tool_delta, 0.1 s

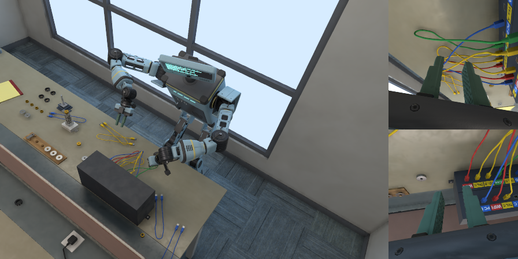R -309 1375 1288, -24 77 -60, 93 -1 -38, 27. L -68 1370 989, -33 89 31, -89 -18 -42, 27. Base. Camera 1568, 9 72 68, 99 -12 0

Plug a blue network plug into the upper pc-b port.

R500501500500500500500 L500500500500500500500 B510526501
